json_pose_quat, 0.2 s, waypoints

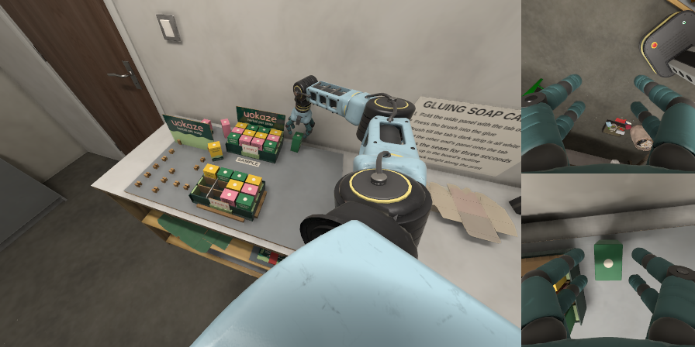R 442 -660 122, 8 -21 -97, -94 -34 0, 53, tips 19 -34 131, 19 35 131, -19 34 131, -19 -35 131. L 403 390 240, 0 -1 -100, -65 -76 1, 58, tips 18 37 131, 19 -37 131, -19 -37 131, -19 37 131. Base. Head -46 50. Camera 106 -56 614, 44 -46 -77, -72 -70 0
{"right": {"position": [0.442, -0.660, 0.122], "rotation": [0.064, 0.813, -0.572, 0.094], "gripper": 0.053, "thumb": [0.019, -0.034, 0.131], "index": [0.019, 0.035, 0.131], "middle": [-0.019, 0.034, 0.131], "ring": [-0.019, -0.035, 0.131]}, "left": {"position": [0.403, 0.390, 0.240], "rotation": [0.003, 0.938, -0.346, 0.001], "gripper": 0.058, "thumb": [0.018, 0.037, 0.131], "index": [0.019, -0.037, 0.131], "middle": [-0.019, -0.037, 0.131], "ring": [-0.019, 0.037, 0.131]}, "base": [0.000, 0.000, 0.000], "head": [-0.802, 0.874]}

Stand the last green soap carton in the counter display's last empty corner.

{"right": {"position": [0.442, -0.660, 0.092], "gripper": 0.039, "thumb": [0.019, -0.027, 0.131], "index": [0.019, 0.027, 0.132], "middle": [-0.019, 0.027, 0.131], "ring": [-0.019, -0.027, 0.131]}, "left": {"position": [0.403, 0.391, 0.239], "rotation": [0.001, 0.938, -0.347, -0.002], "gripper": 0.059, "thumb": [0.018, 0.036, 0.131], "index": [0.019, -0.038, 0.131]}, "head": [-0.800, 0.874]}
